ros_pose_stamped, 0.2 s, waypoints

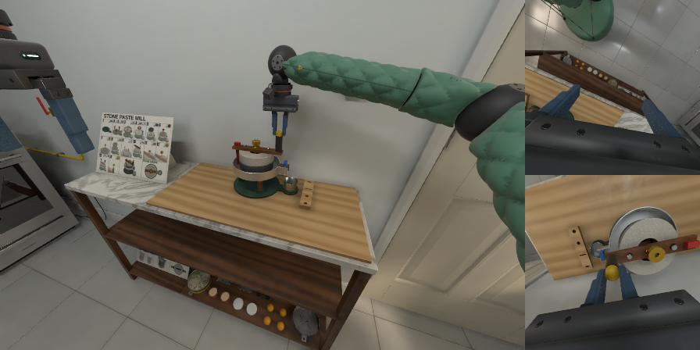R 773 -13 258, 0 -1 -100, 25 97 -1, 23. L 376 347 354, 0 0 -100, 0 100 0, 110. Camera 150 9 446, 86 5 -51, 6 -100 0
right_pose: {position: {x: 0.7733, y: -0.0134, z: 0.2577}, orientation: {x: -0.128, y: -0.992, z: 0.003, w: 0.002}}
right_gripper: {position: 0.0230}
left_pose: {position: {x: 0.3757, y: 0.3466, z: 0.3540}, orientation: {x: 0.000, y: -1.000, z: 0.001, w: 0.001}}
left_gripper: {position: 0.1100}

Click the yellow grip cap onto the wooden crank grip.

right_pose: {position: {x: 0.7735, y: -0.0136, z: 0.2581}, orientation: {x: -0.127, y: -0.992, z: 0.002, w: 0.002}}
right_gripper: {position: 0.0360}
left_pose: {position: {x: 0.3759, y: 0.3468, z: 0.3538}, orientation: {x: 0.000, y: -1.000, z: 0.000, w: 0.000}}
